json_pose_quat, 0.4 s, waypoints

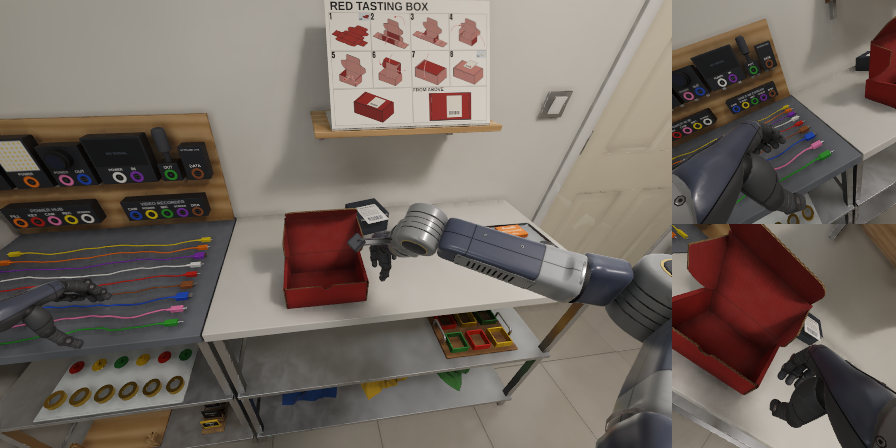R 566 -171 933, 2 0 -100, 100 4 2, 30, tips 15 24 125, 21 69 125, 4 69 126, -13 70 121, -27 71 110. L 497 433 941, 17 -36 -92, -98 6 -20, 80, tips 15 0 125, 21 -94 125, 4 -94 125, -13 -94 122, -27 -94 107. Base. Head -7 36. Camera 121 -10 1399, 81 -10 -58, -12 -99 0
{"right": {"position": [0.566, -0.171, 0.933], "rotation": [0.008, 0.693, 0.721, 0.006], "gripper": 0.030, "thumb": [0.015, 0.024, 0.125], "index": [0.021, 0.069, 0.125], "middle": [0.004, 0.069, 0.126], "ring": [-0.013, 0.070, 0.121], "little": [-0.027, 0.071, 0.110]}, "left": {"position": [0.497, 0.433, 0.941], "rotation": [0.060, 0.656, -0.727, 0.193], "gripper": 0.080, "thumb": [0.015, 0.000, 0.125], "index": [0.021, -0.094, 0.125], "middle": [0.004, -0.094, 0.125], "ring": [-0.013, -0.094, 0.122], "little": [-0.027, -0.094, 0.107]}, "base": [0.000, 0.000, 0.000], "head": [-0.120, 0.621]}

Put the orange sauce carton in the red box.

{"right": {"position": [0.566, -0.171, 1.009], "thumb": [0.015, 0.025, 0.125], "ring": [-0.013, 0.070, 0.122], "little": [-0.028, 0.071, 0.110]}, "left": {"position": [0.497, 0.432, 1.017], "gripper": 0.079, "ring": [-0.013, -0.095, 0.122], "little": [-0.027, -0.095, 0.107]}}
